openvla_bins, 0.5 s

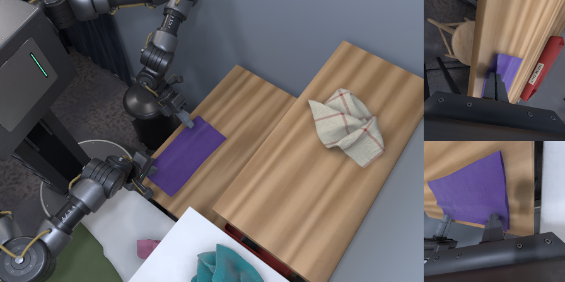R -190 93 1116, 33 4 94, -51 85 14, 0. L -77 -58 1192, 56 70 45, 57 7 -82, 2. Base. Camera 1842, -3 -47 -88

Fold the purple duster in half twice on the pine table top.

128 128 128 128 128 128 5 129 128 126 130 126 129 18 128 128 128
